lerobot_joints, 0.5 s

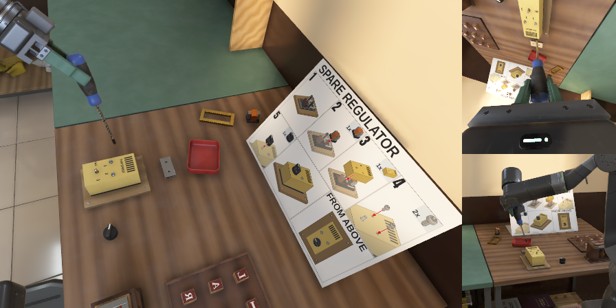R joints 24 20 87 -44 72 65, 406 -369 997, -19 -64 -74, 93 13 -35, 32. Torso joints 274. Camera -70 -470 1363, 52 -27 -81, -30 -95 12
{"j1.pos": 24.2, "j2.pos": 20.4, "j3.pos": 86.7, "j4.pos": -44.1, "j5.pos": 72.1, "j6.pos": 64.7, "grip.pos": 29, "t1.pos": 274.1}

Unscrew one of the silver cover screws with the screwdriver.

{"j1.pos": 31.4, "j2.pos": 15.0, "j3.pos": 89.7, "j4.pos": -34.2, "j5.pos": 72.9, "j6.pos": 91.0, "grip.pos": 0, "t1.pos": 274.1}
